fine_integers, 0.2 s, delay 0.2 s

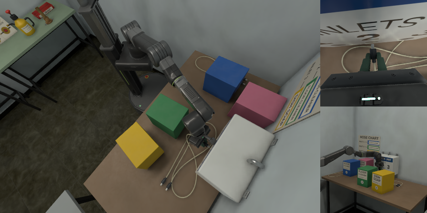R 580 -672 117, 30 -18 -94, -50 -87 1, 16. Base. Camera 508 -836 946, -21 39 -90, 97 15 -17
57973,-67238,11709,28956,-7706,5274,1649,0,0,0

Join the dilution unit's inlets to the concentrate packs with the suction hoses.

59016,-67852,11792,28957,-7699,5277,0,-29,24,-5
